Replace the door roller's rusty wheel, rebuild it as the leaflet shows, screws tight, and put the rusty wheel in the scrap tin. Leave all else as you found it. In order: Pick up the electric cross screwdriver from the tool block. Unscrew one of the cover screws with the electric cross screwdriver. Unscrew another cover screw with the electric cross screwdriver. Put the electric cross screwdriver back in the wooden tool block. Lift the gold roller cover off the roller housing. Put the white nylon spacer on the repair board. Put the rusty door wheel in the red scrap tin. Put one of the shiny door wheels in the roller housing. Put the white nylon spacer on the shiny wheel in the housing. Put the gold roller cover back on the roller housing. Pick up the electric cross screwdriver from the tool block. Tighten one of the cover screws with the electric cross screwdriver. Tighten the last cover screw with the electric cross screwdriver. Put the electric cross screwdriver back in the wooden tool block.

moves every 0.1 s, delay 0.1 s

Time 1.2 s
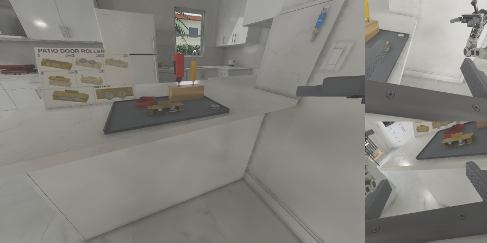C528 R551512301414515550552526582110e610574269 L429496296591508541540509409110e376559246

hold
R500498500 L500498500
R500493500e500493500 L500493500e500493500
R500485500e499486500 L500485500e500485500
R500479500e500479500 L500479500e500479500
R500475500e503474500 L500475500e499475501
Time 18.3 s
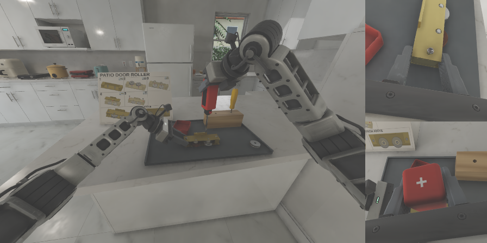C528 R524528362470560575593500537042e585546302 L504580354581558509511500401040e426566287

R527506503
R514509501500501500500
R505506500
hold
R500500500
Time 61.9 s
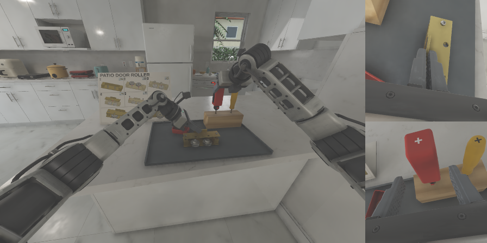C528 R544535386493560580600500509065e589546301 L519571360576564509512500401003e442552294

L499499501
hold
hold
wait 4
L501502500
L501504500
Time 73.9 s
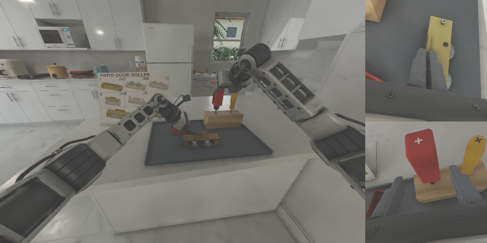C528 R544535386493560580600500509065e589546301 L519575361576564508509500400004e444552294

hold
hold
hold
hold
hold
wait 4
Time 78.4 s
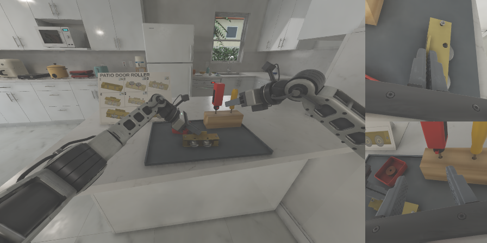C528 R551543365457547577588503548057e614555276 L519574360579561504505500400004e444552294

R507512484505482504500
R507512486505483504500
R506513488505483504500
R506515489504483504500
R506515490504483504500
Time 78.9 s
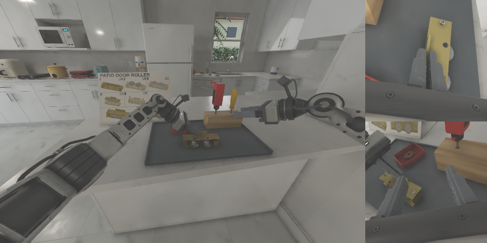C528 R554550357431536563568503573057e622554261 L518574360579561504505500400003e444552294

R505515492504483505500
R504515494504482505500
R504516495503482505500
R504517497503483505500
R504518498503483505500
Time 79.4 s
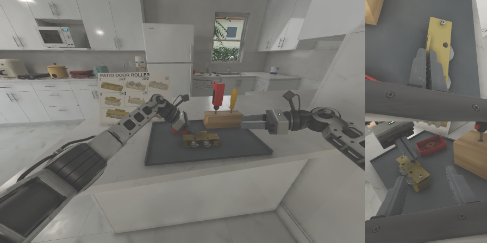C528 R558558353411525539541502591057e617565263 L518574360579562504505500400003e444552294

R503518499502483505500
R503517499502483505500
R504516498502484505500
R503513498501488504500
R502508499501492502500
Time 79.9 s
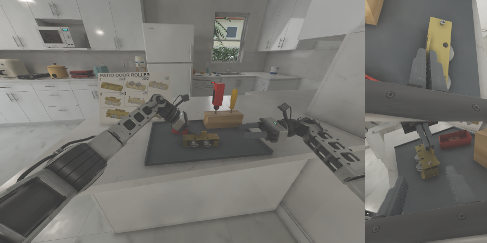C528 R560568352402514510510501599057e607571275 L518574360579562504505500400003e444552294

R501504500
R501501500500499500500
hold
R500500500
hold
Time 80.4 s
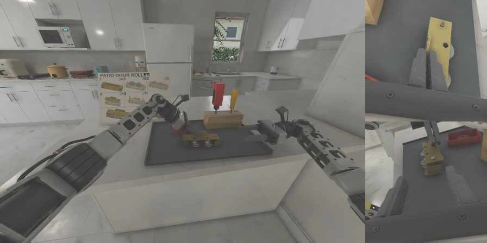C528 R560570352401512503503500600057e604571279 L519574360579561504505500400004e444552294

hold
hold
hold
hold
hold
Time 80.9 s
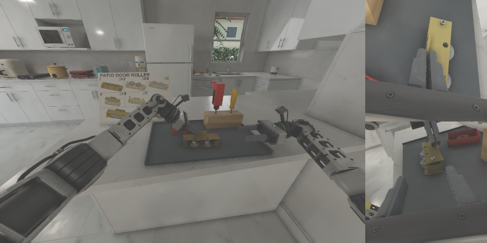C528 R560570352401512503503500600057e604571279 L519574360579561504505500400003e444552294

hold
hold
L500499500500500499500
L500499500500500498500
L500499500
L500498500500500498500
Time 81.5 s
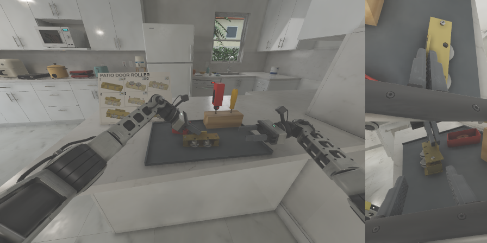C528 R560570352401512503503500600057e604571279 L518574360580560504505500400003e444553294

L500497499
L500498498500501500500
L500498499500502500500
L500498499500502500500
hold
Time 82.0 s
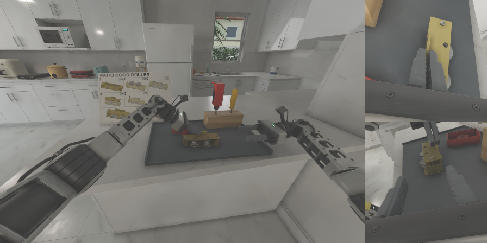C528 R560570352401512503503500600057e604571279 L519574360581559503504500400003e444553294

L500500499500502500500
hold
hold
hold
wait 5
L499500499499500501500
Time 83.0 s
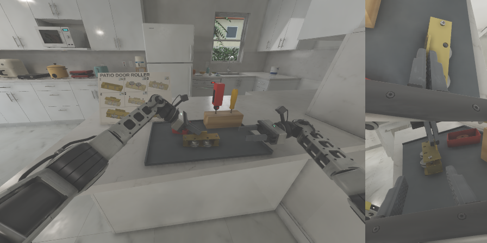C528 R560570352401512503503500600057e604571279 L519573360581559501502500400003e445552294

hold
L500500500500499501500
hold
hold
hold
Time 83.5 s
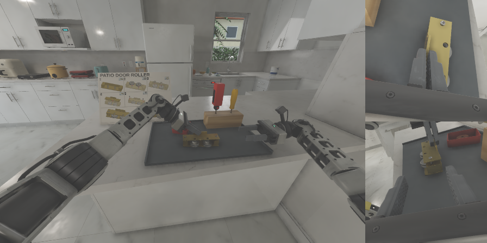C528 R560570352401512503503500600057e604571279 L518574359580560502502500400003e445552294

L500500500500500501500
hold
L500500499
hold
L500501500500500501500
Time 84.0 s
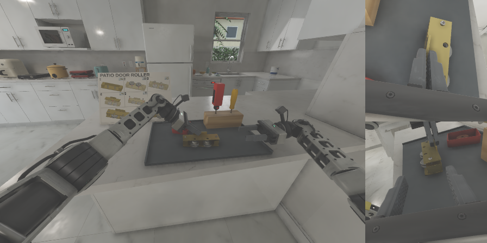C528 R560570352401512503503500600057e604571279 L518574359579561502502500400003e445552294

hold
hold
hold
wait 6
R499497500500503499500 L500500500
R499494500499507498500 L500501500500501501500
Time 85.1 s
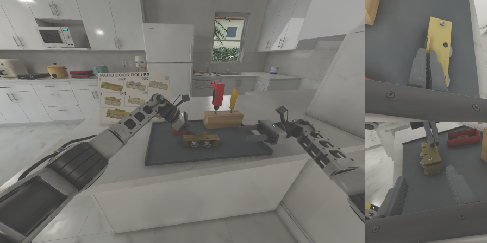C528 R560570352401512504504500600057e604571279 L518574359578562502502500400003e445552294

R498490500498511496500
R497486500498514495504 L501500499
R497484500498516494500 L500502500
R497483500498517494503
R497483501498517495500 L500502500
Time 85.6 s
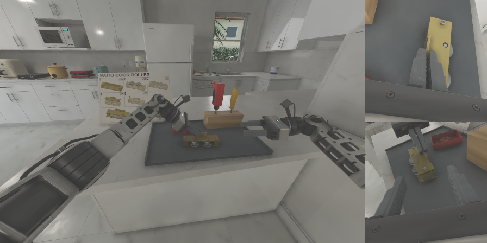C528 R559563352406522527528502596063e612569269 L519575359578563501502500400003e446551294

R496484502498517495500
R496484504497517494500
R495485506496517495500
R495486508496518495500
R494487509496518495503
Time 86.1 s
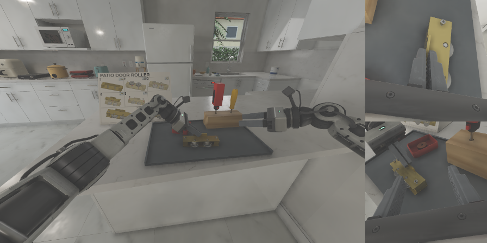C528 R556554355424534556560503580063e622555259 L519576359578563501501500400003e446552294

R494487510496517496500
R493488511495517497500
R493489513495517497500
R493489514495518496500
R493490515494518497500
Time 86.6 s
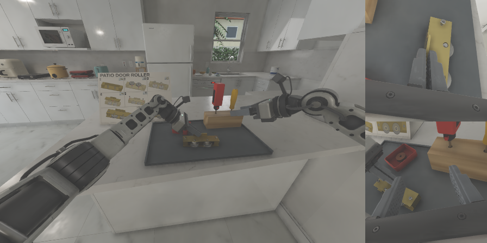C528 R552548361448545573582503557066e619552268 L519576359578563501502500400003e446552294

R493490516494518497500
R492490517494518497500
R492489518495518497500
R492489519495518497500
R492488521495517497500
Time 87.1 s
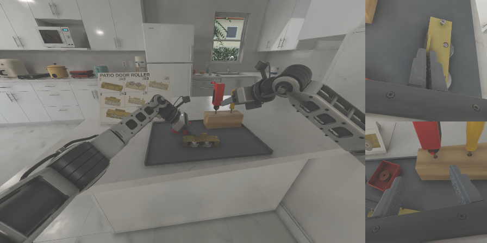C528 R548542370477555580596502526066e606552287 L519576359578563501502500400003e446552294

R491486527495515497500
R492486531496512498500
R494489528498507499500
R497493522
R500496512
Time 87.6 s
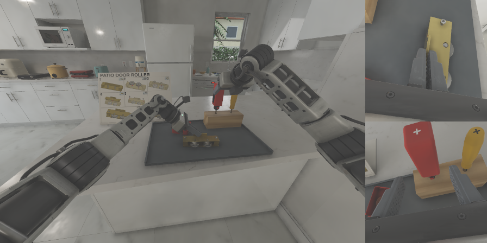C528 R545536384493561579600501508066e591546299 L519576359578563501502500400003e446552294

hold
R500500500
hold
hold
R500503509500501499497
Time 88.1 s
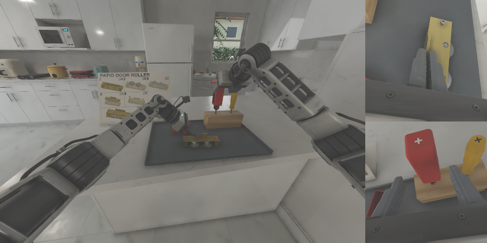C528 R544535386493560579600501509066e589545301 L519576359578563501502500400003e446552294

R499507518500502499493
R497508526
R497506530500501500500
R498505528500501500500
R498503522
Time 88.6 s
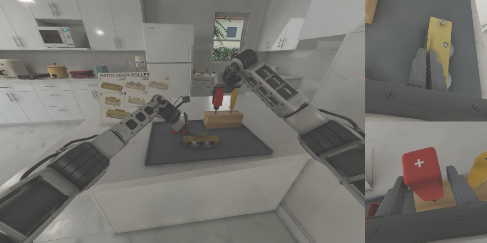C528 R544539397495561579600500506059e583544304 L519576359578563501502500400003e446552294

R499500512
R500500503501500500497
hold
L500500500
hold
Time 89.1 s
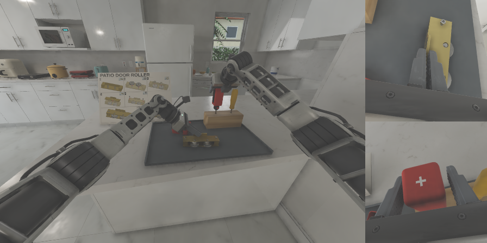C528 R543539402496560580600500506059e579542305 L519576359578563501501500400003e446552294

R500500500500500500460
R500500500500500500460
R500500500500500500490
R500500500500500500490
R500500500499500500490
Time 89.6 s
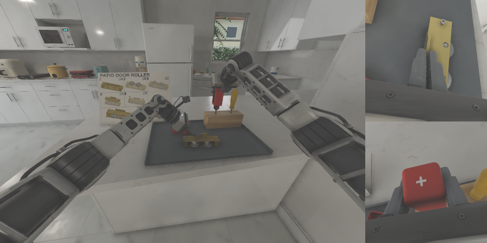C528 R543539402495560580600500506042e579542305 L519576359578563501502500400003e446552294

hold
R500500500500500500500
hold
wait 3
R500489500
R500477500 L500501500500500500513
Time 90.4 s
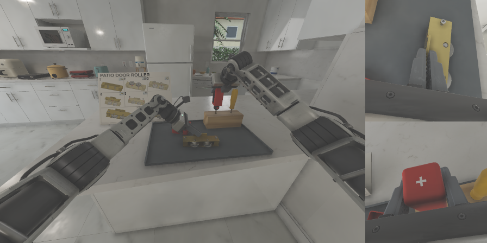C528 R543538402495561579600500506042e579542306 L519576359578563501501500400003e446552294

R499460499
R499452498 L500499499
R498459496 L500491499
R495476492500499500500 L500483500
R486492479501496500500 L500480501500500499500
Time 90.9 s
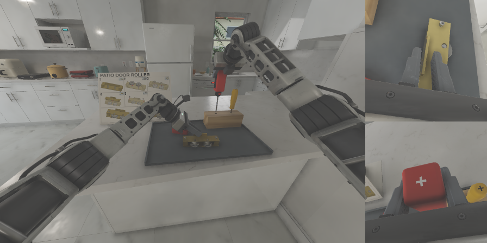C528 R543520401495561579600500506042e574530307 L519573359578563501502500400016e446551294

R477502464501493500500 L499480502500499498495
R472507456500492500500 L494474507501496495500
R470508454500491500500 L490467513501492492493e491498500
R470508455500491500500 L488462517501490489500
R473508458500492500500 L488461518502489488494
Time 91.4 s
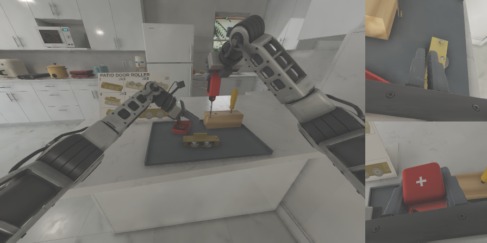C528 R528522378483559579598500521042e581538305 L515557364584553510512500401006e443547295

R479506467500494500500 L488460518502489488500
R485505477500496500500 L492464518502490489500
R493502488 L507478515502493492500
R498501496 L522495511501496495500
L525504507500498498500
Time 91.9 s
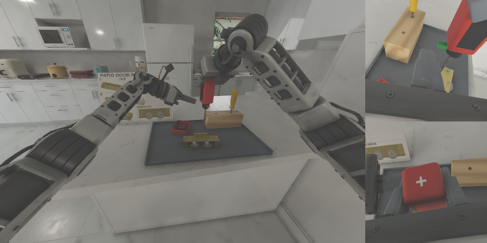C528 R521524368479559578596500527042e582540304 L516543373589538524526500404000e444544295

L518505503
L509503501
L503502500
hold
hold
hold
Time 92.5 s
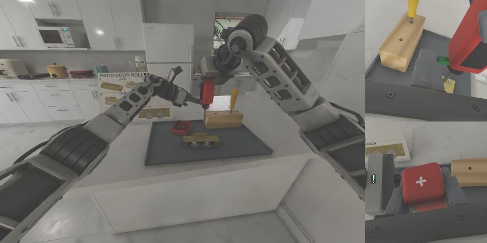C528 R521524368478559578596500527042e582540304 L521544374589538525527500404000e448543295

L500500497
L502500493
L502500492
L502500492
L502499494500500499500
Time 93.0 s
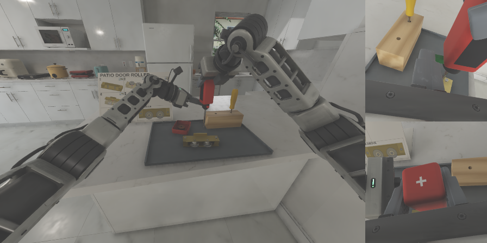C528 R521525368478560577596500527042e582540304 L522544372589538525528500404000e445545295

L501499498
L496499504
L490497508
L478494504500501501500
L467494495500502502520
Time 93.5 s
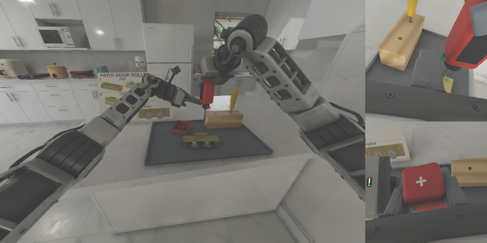C528 R521524368478559578596500527042e582540304 L517543373589538525527500404000e443545295

L467510485500505505500
L475529477499509507539
L482540474498511509500
L485543473498511510540
L488544474499511510540
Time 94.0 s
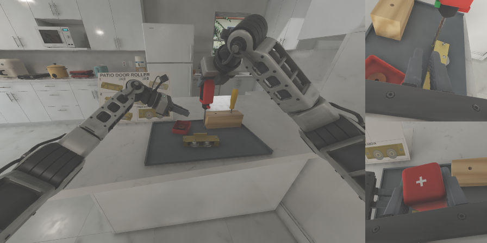C528 R521525368478559578596500527042e582540304 L505555363587548513514501401027e432552293

R499499499 L491544478499510508515
R494500497 L498540486499507505500
R486501494 L504536494
R476502490 L505528498
R469503488500499501500 L502520499
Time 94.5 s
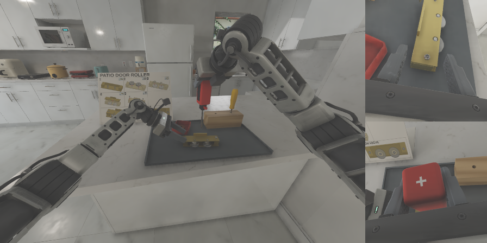C528 R517525366478559578596500527042e580540305 L503577355582557502502500400054e429561290

R465505486 L500510500500500501500
R467507486 L500503501500500501460
R477509490 L500500500500500500460
R488510494 L500500500500500500460
R496507497 L500500500500500500490
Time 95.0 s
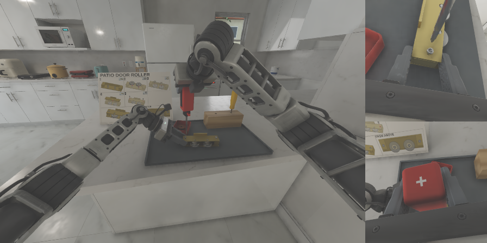C528 R502529360478559577596500528042e571540308 L503581355582557502502500400040e430563289

L500500500500500500490
L500500500500500500490
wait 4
R501501501500501500500
R501503501
R501504501499501500500
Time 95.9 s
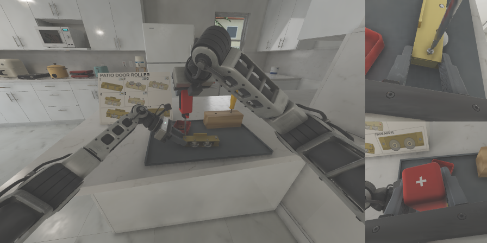C528 R501531360478559577596501527042e570541308 L503581355582557501502500400040e429563289

R500505500
R500506500
R500507500
R500510501
R499513501 L500500500
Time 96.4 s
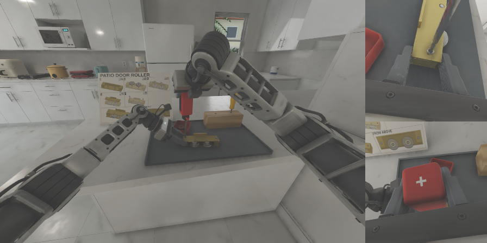C528 R501533360478559578596501527042e571542308 L503581355582557502502500400040e430563289

R499514502
hold
hold
hold
R499515503
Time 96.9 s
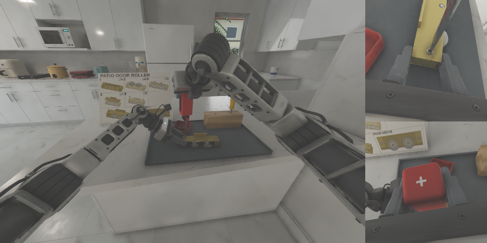C528 R500529365479559578597501526042e569539312 L502577360582557501501500400040e428560295

hold
hold
hold
R499515503
hold
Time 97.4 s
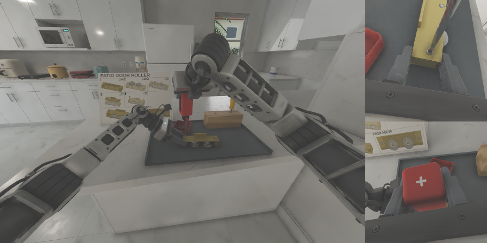C528 R500529365479559578597501526042e569539312 L502577360582557501501500400040e428560295

hold
R499515503
hold
hold
R499515503
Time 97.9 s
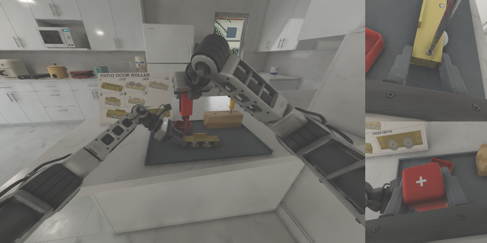C528 R500530365479559578597501526042e569539312 L502577360582557501501500400040e428560295

hold
R499515503
hold
R499515503
hold
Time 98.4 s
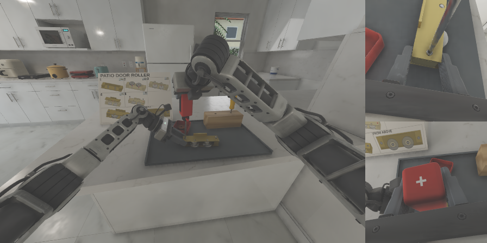C528 R500530365479559578597500526042e569540312 L502577360582557501501500400040e428560295

hold
hold
hold
hold
hold
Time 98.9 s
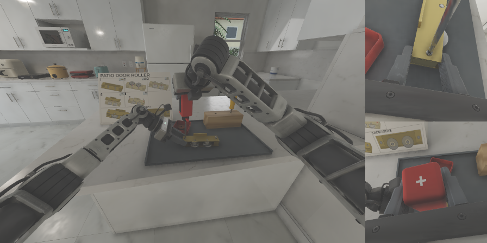C528 R500530365479559578597500526042e570540312 L502577360582557501501500400040e428560295

R500512503499501500500
hold
hold
R501512503
hold
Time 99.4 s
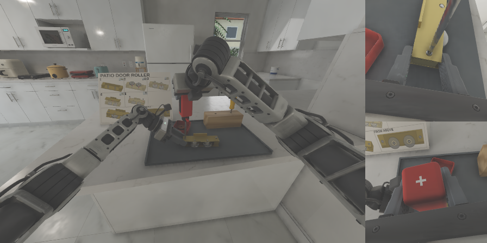C528 R501534360477558578596500529042e572544308 L503581355582558501501501400040e430563290

hold
R500506502
R500501502
R499500501499498500500
R499498500499496500500
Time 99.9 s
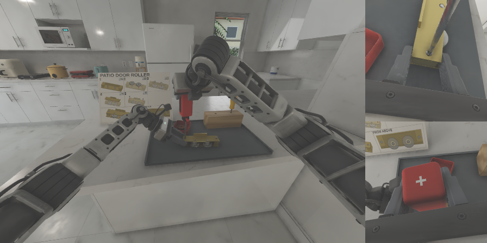C528 R501534360478559578596501527042e571543308 L503581355582558501501501400040e429563289

R500492499500496500500
R501486499500499500500
R507486500500502500500
R514489500500503500500
R526492501500503500500
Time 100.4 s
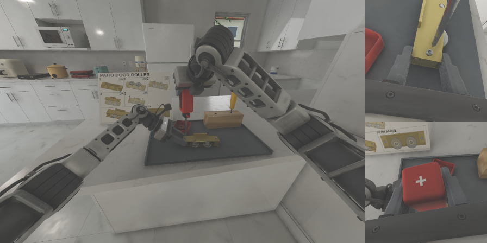C528 R503529360476560577595501530042e573540307 L503581355582558501501500400040e429563289

R536494500500503500500
R544497500
R546500500500501500500e533509486
R544501501e531510485
R539502500
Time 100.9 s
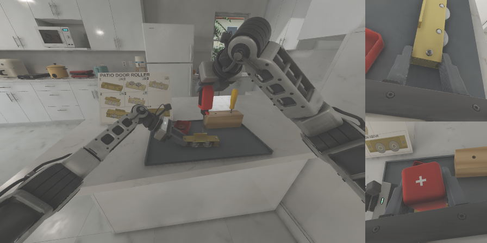C528 R524528360478560577596501526042e589543301 L503581355582558501501500400040e429563289

R527505500
R515508500
R506507500
hold
hold
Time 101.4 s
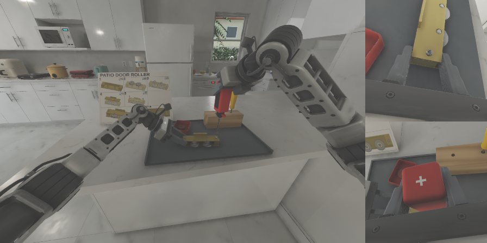C528 R534530361478560577596501526042e595546297 L503580355582558501501500400040e429563289

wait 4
R499501500
R499502500
R499504499
R500505499
R500507500
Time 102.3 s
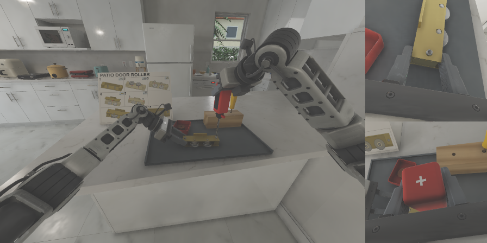C528 R534532360478560577596501526042e596547296 L503580355582558501501500400040e429563289

R500507501
R500508500
R500511501
R499512501
R499513502
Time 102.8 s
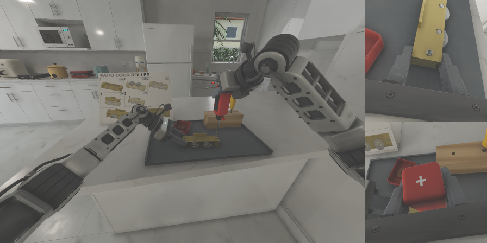C528 R534533361478558578597501526042e596548296 L503581355582558502501501400040e430563290

hold
R499513503498500500500
hold
hold
R499513502
